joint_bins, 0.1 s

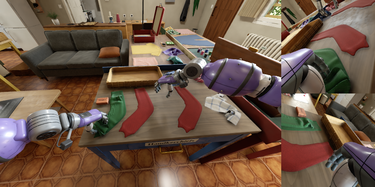R joints 104 55 -82 99 81 -50 -2, 561 -169 877, 0 0 -100, 70 71 0, 53, tips 15 13 124, 21 80 125, 4 81 125, -13 80 122. L joints 78 74 -75 130 49 -39 24, 415 175 817, 5 -5 -100, -74 67 -7, 42, tips 14 -16 124, 21 -73 125, 4 -73 125, -13 -73 122. Torso joints 385. Base. Head -5 45. Camera 181 -7 1267, 70 -6 -71, -9 -100 0

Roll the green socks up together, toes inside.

128 128 128 128 128 128 128 139 128 128 128 128 128 128 128 128 128 128 128 128 127 129 128 128 127 130 128 90 128 127 128 128 129 128 128 129 128 128 129 128 128 128 128 128 128 128
